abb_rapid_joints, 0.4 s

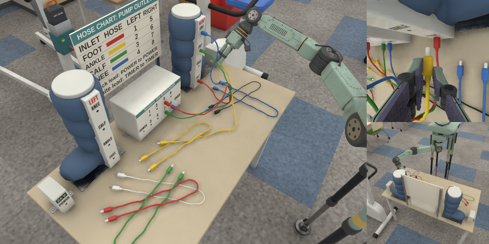R joints 58 88 -76 56 118 -82 4, 873 -191 166, 29 59 -75, 0 -78 -62, 13. Torso joints 621. Base. Camera 411 758 913, 37 -54 -76, -81 -59 2
MoveAbsJ [57.8,87.8,-76.4,56.3,118.2,-82.4,4.3], vmax, fine, tool0;
g_MoveTo 12.9;
Set_torso [620.7];
Set_base [0.0,0.0,0.0];

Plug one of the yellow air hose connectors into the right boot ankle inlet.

MoveAbsJ [55.1,87.2,-77.8,60.3,116.4,-77.2,9.5], vmax, fine, tool0;
g_MoveTo 6.0;
Set_torso [617.1];
Set_base [-0.1,0.0,0.0];
